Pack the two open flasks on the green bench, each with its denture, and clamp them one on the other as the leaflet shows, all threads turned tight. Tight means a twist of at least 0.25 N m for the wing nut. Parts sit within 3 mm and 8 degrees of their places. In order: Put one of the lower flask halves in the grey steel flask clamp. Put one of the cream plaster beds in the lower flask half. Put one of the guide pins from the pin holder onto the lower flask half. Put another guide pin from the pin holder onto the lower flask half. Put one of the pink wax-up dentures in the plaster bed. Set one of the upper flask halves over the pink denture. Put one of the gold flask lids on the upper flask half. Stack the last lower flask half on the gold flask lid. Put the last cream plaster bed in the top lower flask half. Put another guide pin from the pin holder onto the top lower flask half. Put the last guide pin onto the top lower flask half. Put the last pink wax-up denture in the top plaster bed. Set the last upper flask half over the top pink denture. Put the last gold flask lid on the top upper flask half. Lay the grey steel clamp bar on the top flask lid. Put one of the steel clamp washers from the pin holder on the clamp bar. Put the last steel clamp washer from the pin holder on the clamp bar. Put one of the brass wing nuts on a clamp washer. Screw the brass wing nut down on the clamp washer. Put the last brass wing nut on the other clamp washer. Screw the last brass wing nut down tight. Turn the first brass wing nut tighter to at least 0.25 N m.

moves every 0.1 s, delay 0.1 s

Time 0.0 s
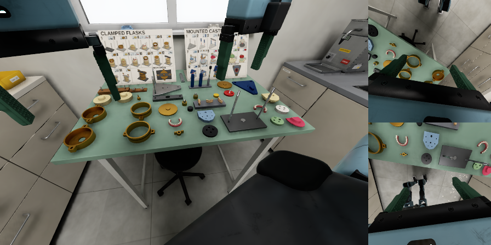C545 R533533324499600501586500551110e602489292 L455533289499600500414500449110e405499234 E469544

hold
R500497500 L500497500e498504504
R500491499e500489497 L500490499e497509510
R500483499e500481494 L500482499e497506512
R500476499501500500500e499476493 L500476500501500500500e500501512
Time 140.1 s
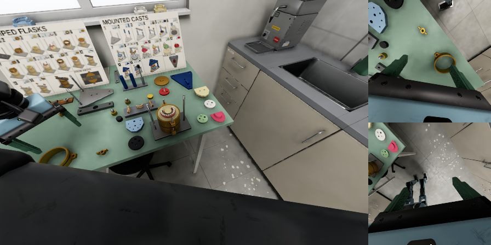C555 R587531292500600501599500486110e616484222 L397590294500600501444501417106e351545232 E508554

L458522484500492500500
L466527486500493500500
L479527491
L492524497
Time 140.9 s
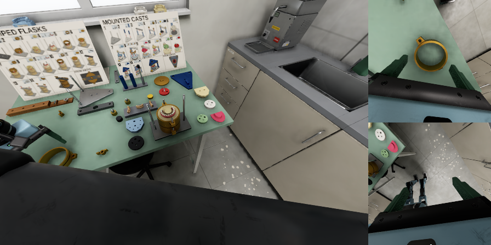C555 R587531292500600501599500486110e616484222 L382605288501600501453501412106e352546216 E508554

L500500500
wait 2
L502510498499500500500e500503502
L503519496e500502501
L502521498e500501502
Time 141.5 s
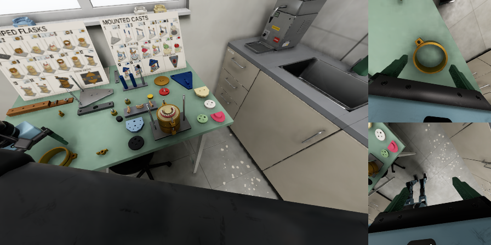C555 R587531292500600501599500486110e616484222 L382608287500600500453500412106e352546216 E508554

L501518499
L500510500
L500503500
hold
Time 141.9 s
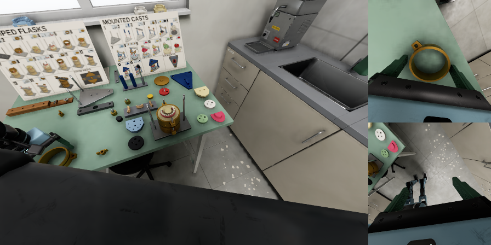C555 R587531292500600501599500486110e616484222 L383614287500600500453500412106e352546217 E508554

L500500500500500500476
hold
hold
hold
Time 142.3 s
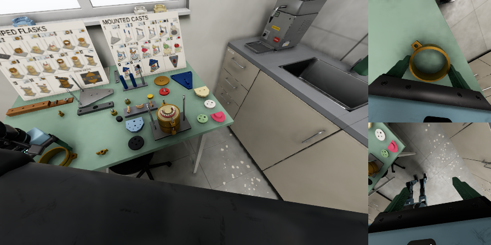C555 R587531292500600501599500486110e616484222 L383614287500600500453500412091e352546217 E508554

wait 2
L502485501
L507470503500499500500
L519466507500493500500
L531470512500487500500
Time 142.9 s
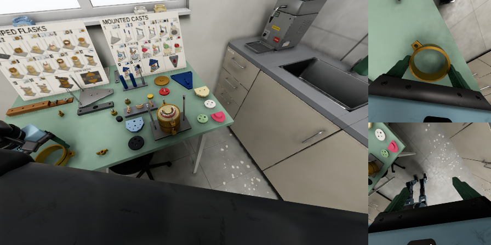C555 R587531292500600501599500486110e616484222 L384608287501600500453500412091e352546217 E508554

L538474516500483500500
L540477517500482500500
L541478516500481500500
L541478516500481500500
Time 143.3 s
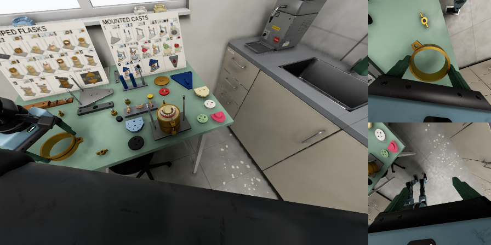C555 R587531292500600501599500486110e616484222 L401595294500600500479500402091e352544238 E508554

L540479516501481500500
L540479516501481500500
L541478516500481499500e516488549
L541478516500481499500
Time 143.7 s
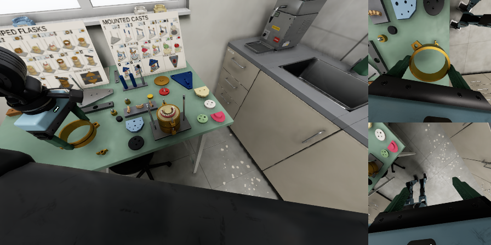C555 R587531292500600501599500486110e616484222 L419586301499600500508500400091e358541260 E508554

L540478517501481500500
L540478516500481500500
L540478515500481500500
L540479516500481499500
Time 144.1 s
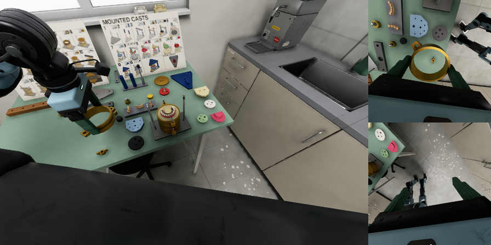C555 R587531292500600501599500486110e616484222 L434577307499600500533500405091e366536275 E508554

L540481516500481499500e532482532
L539483515500482500500
L540487515501482500500
L540491515501481500500
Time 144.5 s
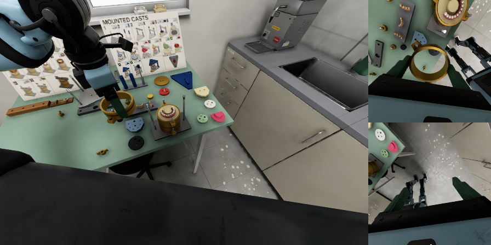C555 R587531292500600501599500486110e616484222 L451569314499600500558500419091e381529290 E508554

L540492516500481500500
L540493516500481500500
L538498515500482500500e536490517
L536504514501484500500e533494513
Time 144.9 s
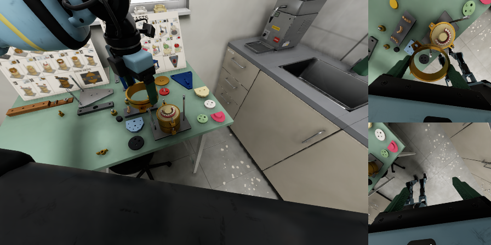C555 R587531292500600501599500486110e616484222 L471566322499600500581501442091e401524302 E508554

L530518511501487499500e527504512
L522532508500492499500e519512510
L511534505500496500500
L503527502
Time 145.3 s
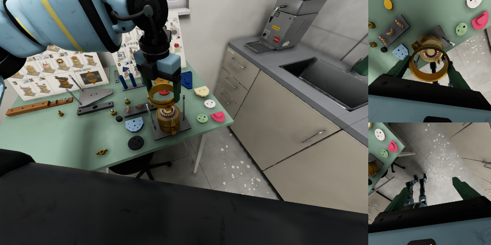C555 R587531292500600501599500486110e616484222 L482573326499600500590501456091e409526305 E508554

L499518499
L499508499
hold
L500500500
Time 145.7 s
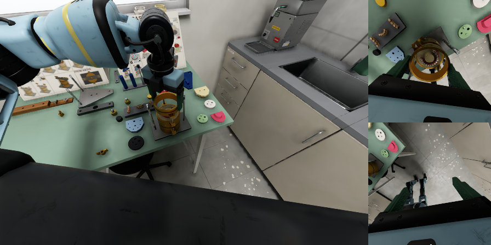C555 R587531292500600501599500486110e616484222 L483582327499600500590501457091e410530306 E508554

L500500500
hold
hold
hold
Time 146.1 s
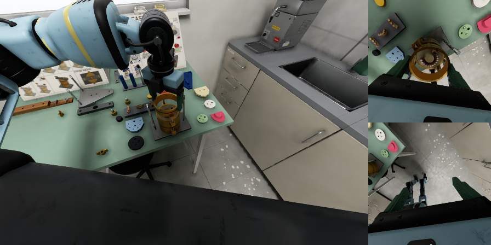C555 R587531292500600501599500486110e616484222 L483583327499600500590501457091e410530306 E508554

hold
L499500499500500499500
L499503499
L499508499
L500513500
L500515500
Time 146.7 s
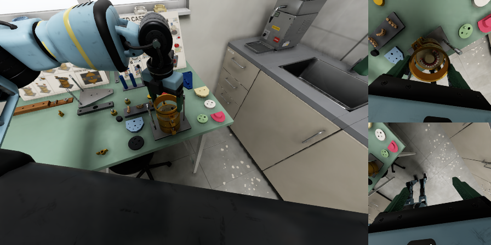C555 R587531292500600501599500486110e616484222 L483585327500600500590500457091e409532307 E508554

L500514500
L500509500
L500502499
hold
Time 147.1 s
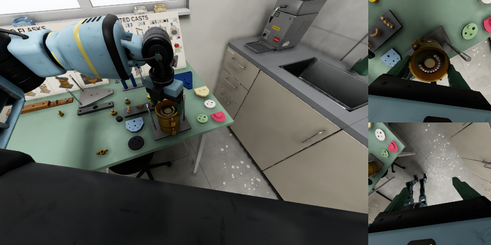C555 R587531292500600501599500486110e616484222 L483590327500600500590500457091e409534307 E508554

hold
L500501500500500500510
L500501500500500500508
hold
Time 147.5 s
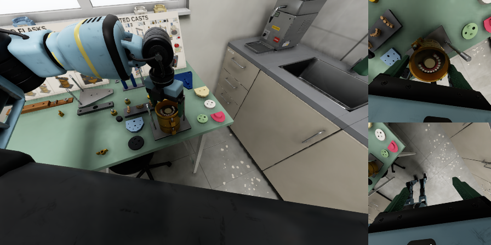C555 R587531292500600501599500486110e616484222 L483590327499600500590500457100e409534307 E508554

L500500500
L500498500
L500488500
L500476500
L500466500
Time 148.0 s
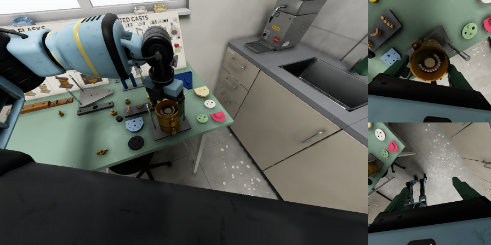C555 R587531292500600501599500486110e616484222 L483587326500600500590500457099e409532306 E508554

L500463500
L500467500
L500476500
L500488500
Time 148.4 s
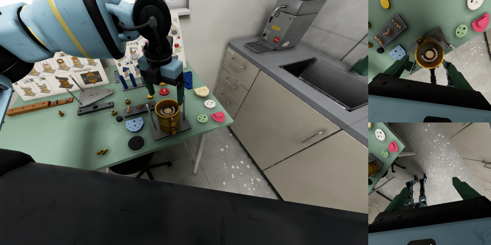C555 R587531292500600501599500486110e616484222 L483572326500600500590500457099e410526306 E508554

L500496501
Le500496499
L500500500
hold
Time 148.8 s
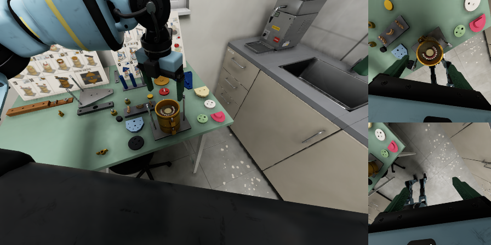C555 R587531292500600501599500486110e616484222 L483570327500600500590500457099e410524305 E508554

B501500499
B509502490
B524504474
B539506459
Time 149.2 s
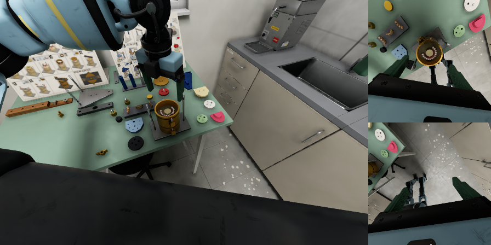C554 R587531292500600502599500486110e617484223 L483570327500600501590501457099e411525310 E508554

B546506452
B543506455
B532505466
B515503483
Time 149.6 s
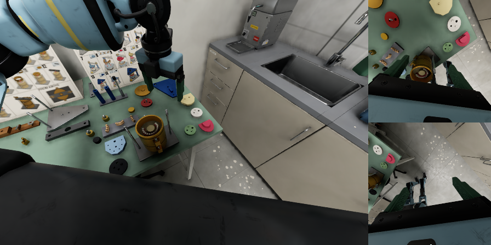C555 R587531292500600501599500486110e616484220 L483571326500600499590500457099e411524306 E508554

hold
hold
hold
hold
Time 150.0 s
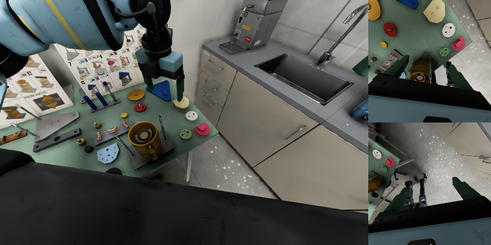C554 R587531292500600501599500486110e616484222 L483570327500600500590500457099e410524306 E508554

hold
hold
hold
hold
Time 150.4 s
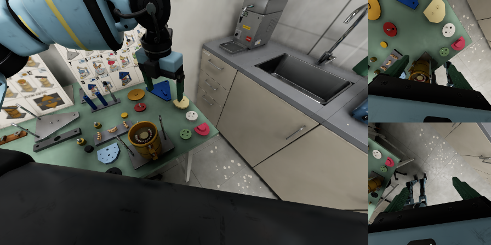C555 R587531292500600501599500486110e616484222 L483571327500600500590500457099e410524305 E508554

hold
L491505510500500500506
L480509521
L472512528
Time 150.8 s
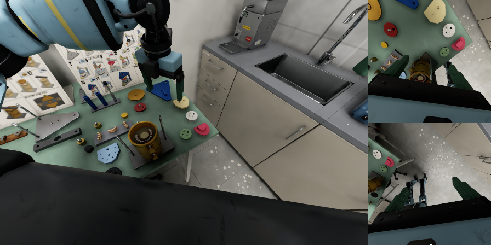C555 R587531292500600501599500486110e616484222 L480572330500600500590500457105e407526305 E508554

L468514532
L467515534
L467516535
L467515535
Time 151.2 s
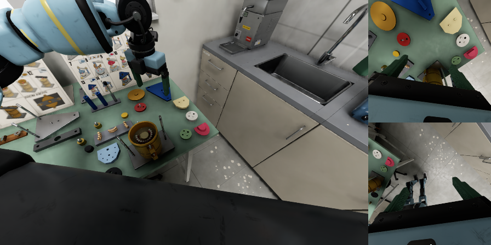C555 R587531292500600501599500486110e616484222 L466578344500600500590500457105e401531303 E508554

L467515534501499500500
L467515534
L467515534
L467515534
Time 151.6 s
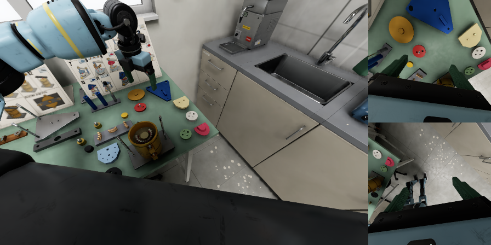C555 R587531292500600501599500486110e616484222 L452585359500600500590500457105e399536303 E508554

L467516534
L469517532
L472520529
L481529521
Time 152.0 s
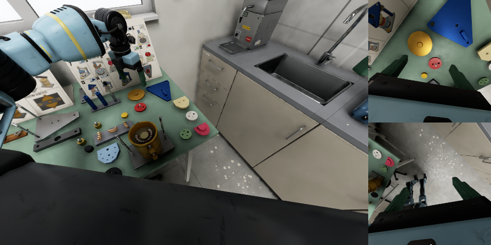C555 R587531292500600501599500486110e616484222 L438592373500600500590500457105e403540305 E508554

L490536512
L496533505
L499525502
L500515500
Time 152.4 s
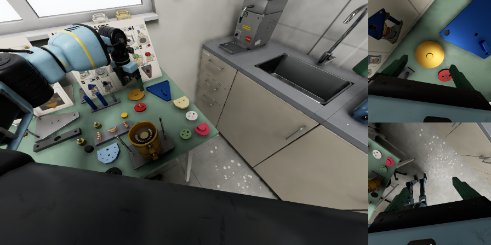C555 R587531292500600501599500486110e616484222 L433605378500600500590500457105e405547306 E508554

L501507500e501499500
L501502500500499500500
hold
L500501500
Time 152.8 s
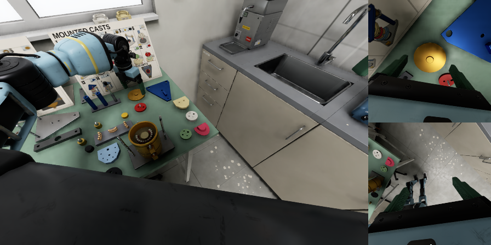C555 R587531293500600501599500486110e616484222 L433608378500600501591500458105e406547306 E508554

hold
hold
hold
L500506499
L500512499
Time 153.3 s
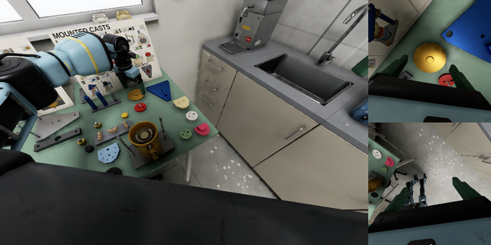C555 R587531293500600501599500486110e616484222 L433609378500600501591500458105e406547306 E508554

L500514500501500501500
L500511500
L500508500500500500500
L499506500
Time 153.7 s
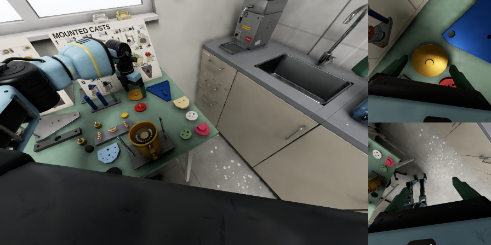C555 R587531293500600501599500486110e616484222 L433614378499600501591501458105e406550306 E508554

hold
L500501500
L500500500500500500476
hold
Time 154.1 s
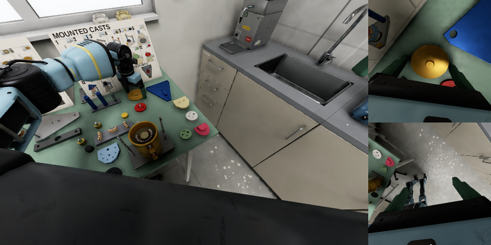C555 R587531293500600501599500486110e616484222 L433615378499600501591501458104e406550306 E508554

hold
hold
hold
hold
L500485500
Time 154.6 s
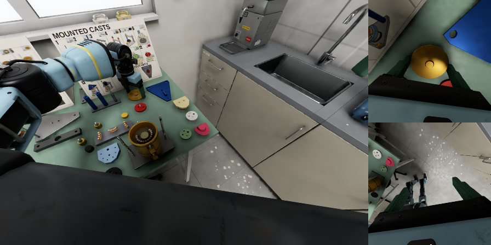C555 R587531293500600501599500486110e616484222 L433615378499600501591501458090e406550306 E508554

L500468500
L500454501
L501448500
L501446500
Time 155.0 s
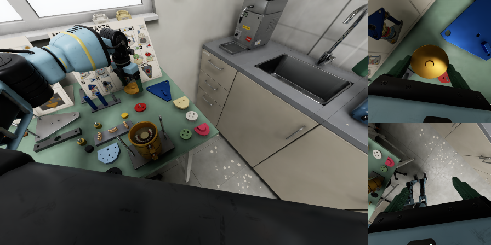C555 R587531293500600501599500486110e616484222 L433601378499600501591501458090e405545306 E508554

L501449500
L500458500
L500469500
L500483500
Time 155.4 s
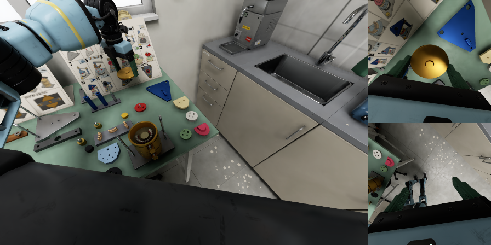C555 R587531293500600501599500486110e616484222 L433580378500600501591501458090e406534306 E508554

hold
hold
hold
L500499500 B498502503
B493508513
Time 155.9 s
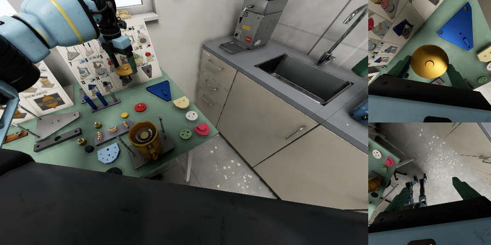C555 R587531293500600501599500486110e616484222 L433579378500600501591501458090e407533306 E508554

B487517526
B482524536
B480526540
B480525539
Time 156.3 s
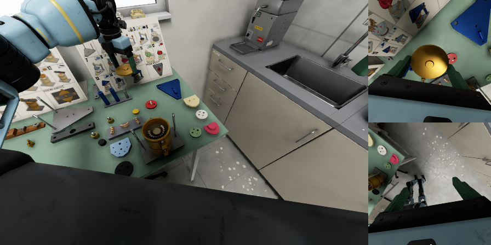C555 R587531293500600501599500486110e615484223 L433579378499600501591501458090e403533303 E508554

B484521532
B489514521
hold
hold
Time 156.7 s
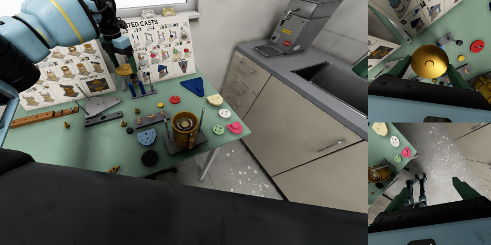C554 R587531292500600501599500486110e617484222 L433579378500600501591501458090e407533306 E508554

hold
hold
hold
hold
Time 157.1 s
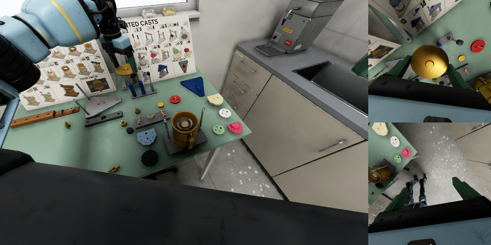C555 R587531293500600501599500486110e616484222 L433579378499600501591501458090e406533306 E508554

hold
hold
L511496489
L522493477
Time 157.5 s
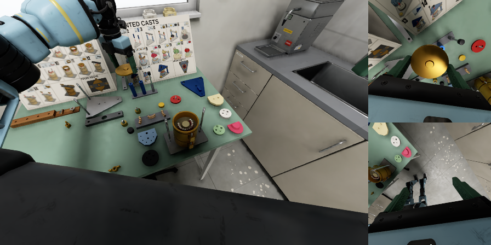C555 R587531293500600501599500486110e616484222 L434579377499600501591501458090e405533305 E508554

L531491468
L536491464
L538491463
L538491463
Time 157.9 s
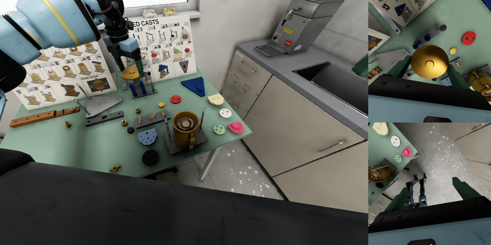C555 R587531293500600501599500486110e616484222 L446576366499600501591501458090e401532304 E508554

L538491462
L538490461
L538490462e509490502
L538491463
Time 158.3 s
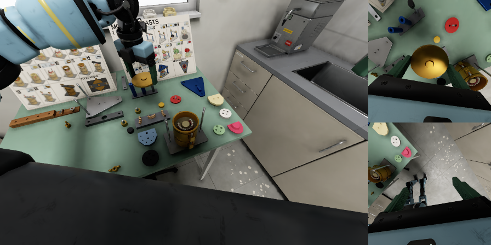C555 R587531293500600501599500486110e616484222 L464573347499600501591501458090e402529303 E508554

L539491462499501500500
L538491462
L538491462
L538491462
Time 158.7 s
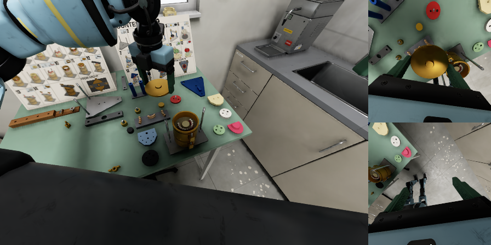C555 R587531292500600501599500486110e616484222 L480569331499600501591501458090e410525306 E508554

L537495464
L534501466
L527515472e519500504
L520528480500500499500e515509505
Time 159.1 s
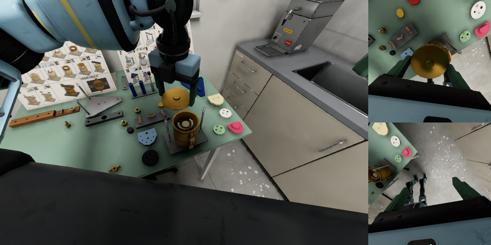C555 R587531292500600501599500486110e616484222 L496569315499600501590501457090e421523308 E508554

L510531490e507513504
L503526496
L500514500
L499509500
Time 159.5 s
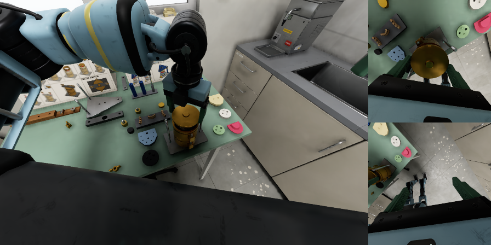C555 R587532293500600501599500486110e617485222 L500583312499600501591501458090e423529310 E508554

hold
L500500500
hold
hold
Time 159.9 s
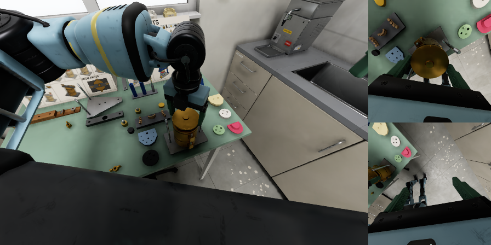C555 R587532293500600501599500486110e616485222 L500584312500600501591501457090e423530310 E508554

hold
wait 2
L500500500500501500500
L499502499
L499506499
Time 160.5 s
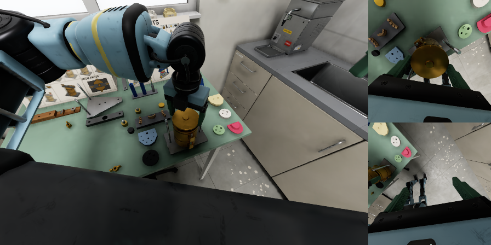C555 R587532293500600501599500486110e616484222 L500585312500600501590501457090e423530310 E508554

L500509499
L500506499
hold
hold
L500502500500500500510
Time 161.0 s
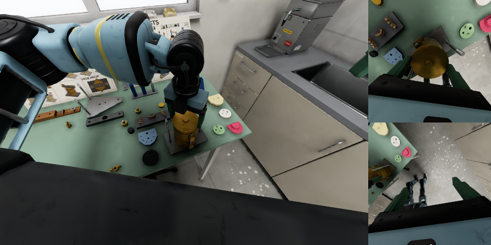C555 R587532293500600501599500486110e616485222 L499587312500600501590501457090e423531310 E508554

hold
hold
hold
L499491500
